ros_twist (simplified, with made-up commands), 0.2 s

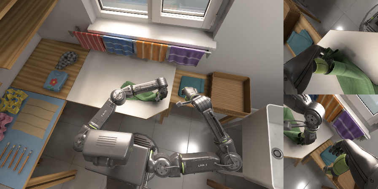R 449 -293 1036, 1 1 -100, 94 34 1, 50, tips 15 14 124, 21 79 125, 4 79 125, -12 80 122, -27 82 109. L 511 -103 845, 12 57 -81, 3 81 58, 0, tips 24 -61 113, 21 -73 125, 5 -39 121, -13 -52 122, -27 -53 109. Base. Camera 80 -161 1887, 36 16 -92, 24 -97 -7

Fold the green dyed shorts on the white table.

right_twist: {linear: {x: 0.000, y: 0.000, z: 0.000}, angular: {x: 0.00, y: 0.00, z: 0.00}}
right_gripper: {position: 0.050}
right_thumb: {thumb_x: 0.000, thumb_y: 0.000, thumb_z: 0.000}
right_index: {index_x: 0.000, index_y: 0.000, index_z: 0.000}
right_middle: {middle_x: 0.000, middle_y: 0.000, middle_z: 0.000}
right_ring: {ring_x: 0.000, ring_y: 0.000, ring_z: 0.000}
right_little: {little_x: 0.000, little_y: 0.000, little_z: 0.000}
left_twist: {linear: {x: 0.000, y: 0.004, z: 0.002}, angular: {x: 0.00, y: 0.00, z: 0.00}}
left_gripper: {position: 0.000}
left_thumb: {thumb_x: 0.000, thumb_y: 0.000, thumb_z: 0.000}
left_index: {index_x: 0.000, index_y: 0.000, index_z: 0.000}
left_middle: {middle_x: 0.000, middle_y: 0.000, middle_z: 0.000}
left_ring: {ring_x: 0.000, ring_y: 0.000, ring_z: 0.000}
left_little: {little_x: 0.000, little_y: 0.000, little_z: 0.000}
cmd_vel: {linear: {x: 0.000, y: 0.000}, angular: {z: 0.00}}
